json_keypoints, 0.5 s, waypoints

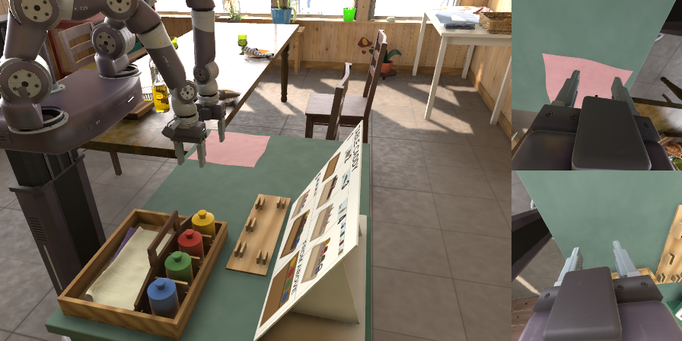R 334 43 960, 0 -2 -100, 100 -4 1, 58. L 339 221 956, 1 -1 -100, -100 3 -1, 61. Base. Camera 760 -899 1538, -20 83 -52, 97 22 -2
{"right": {"points": [333.7, 44.6, 1080.2, 295.1, 44.3, 960.0, 373.4, 41.2, 960.4]}, "left": {"points": [338.2, 222.1, 1075.9, 298.5, 222.0, 955.6, 379.5, 219.2, 956.2]}, "base": [0.0, 0.0, 0.000]}

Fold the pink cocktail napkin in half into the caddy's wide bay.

{"right": {"points": [359.1, 225.6, 1034.2, 320.0, 227.4, 914.2, 398.2, 223.7, 914.2]}, "left": {"points": [365.7, 407.3, 1031.7, 325.8, 408.7, 911.5, 406.9, 405.8, 912.0]}}
